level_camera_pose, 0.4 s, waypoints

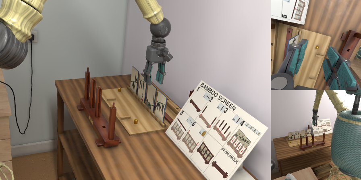R 138 576 1337, 0 100 0, -92 0 -39, 46. Base. Camera 849, 4 43 90, 99 -10 0
R535644584500600500408500461046 B500500500

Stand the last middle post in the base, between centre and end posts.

R568648601500600500408500461046
